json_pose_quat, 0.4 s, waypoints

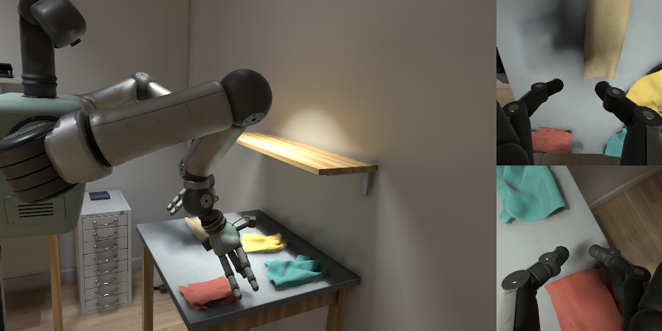R 514 -109 90, 57 -7 -82, -33 -93 -15, 23, tips 0 -21 145, 23 102 129, 0 19 146, -23 103 129. L 491 236 126, 0 0 -100, 100 2 0, 37, tips 0 28 145, 23 -103 129, 0 -26 146, -23 -103 129. Base. Camera 136 -875 560, 42 88 -22, 91 -41 7
{"right": {"position": [0.514, -0.109, 0.090], "rotation": [0.020, -0.936, 0.183, -0.300], "gripper": 0.023, "thumb": [0.000, -0.021, 0.145], "index": [0.023, 0.102, 0.129], "middle": [0.000, 0.019, 0.146], "ring": [-0.023, 0.103, 0.129]}, "left": {"position": [0.491, 0.236, 0.126], "rotation": [0.001, -0.701, -0.713, -0.001], "gripper": 0.037, "thumb": [0.000, 0.028, 0.145], "index": [0.023, -0.103, 0.129], "middle": [0.000, -0.026, 0.146], "ring": [-0.023, -0.103, 0.129]}, "base": [0.000, 0.000, 0.000]}

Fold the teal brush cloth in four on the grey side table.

{"right": {"position": [0.559, -0.112, 0.063], "rotation": [0.028, -0.921, -0.038, -0.388], "gripper": 0.024, "thumb": [0.000, -0.022, 0.145], "middle": [0.000, 0.020, 0.146]}, "left": {"position": [0.492, 0.236, 0.127], "rotation": [0.001, -0.701, -0.713, -0.002], "thumb": [0.000, 0.028, 0.144], "index": [0.023, -0.102, 0.130], "middle": [0.000, -0.027, 0.146], "ring": [-0.023, -0.102, 0.130]}}
